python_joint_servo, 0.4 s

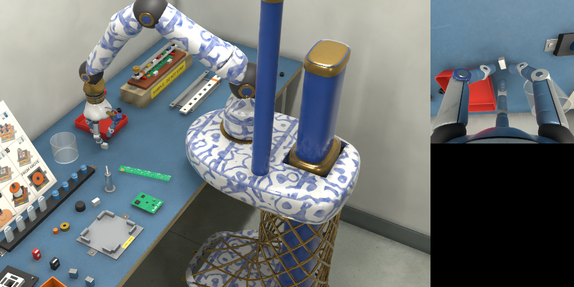R joints -22 47 -8 98 10 36 -46, 523 136 50, -1 0 -100, 58 82 -1, 28, tips 0 -22 146, 19 11 147, -19 11 147. Torso joints 579. Base. Camera -530 1265 1275, 37 -67 -64, -87 -48 0
arm.servo_j([-0.392, 0.815, -0.143, 1.719, 0.177, 0.629, -0.807])
arm.gripper.move(0.028)
arm.move_thumb(0.000, -0.022, 0.146)
arm.move_index(0.019, 0.011, 0.147)
arm.move_middle(-0.019, 0.011, 0.147)
torso.move(0.579)
base.move(0.000, 0.000, 0.000)

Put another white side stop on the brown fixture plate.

arm.servo_j([-0.385, 0.869, -0.135, 1.715, 0.194, 0.570, -0.834])
arm.gripper.move(0.027)
